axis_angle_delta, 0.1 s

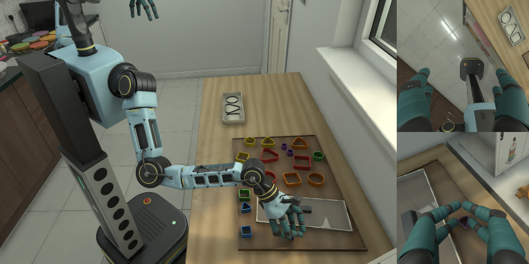R 135 -781 41, 5 -64 -76, -100 -8 0, 1, tips 19 -10 129, 19 7 127, -19 16 130, -19 -16 130. L 437 167 477, 0 0 -100, 0 -100 0, 112, tips 19 66 131, 19 -66 131, -19 -66 131, -19 66 131. Base. Camera -335 -932 775, 54 59 -60, 68 -73 -10

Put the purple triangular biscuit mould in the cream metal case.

right position: 0.0 0.0 0.0; gripper: 1.2; thumb: 0.0 -0.7 0.3; index: 0.0 1.0 0.4; middle: 0.0 0.1 0.1; ring: 0.0 -0.1 0.1
left position: 0.0 0.0 0.0; rotation: -0.72 -0.69 0.03 0.1
base: 0.0 0.0 0.0
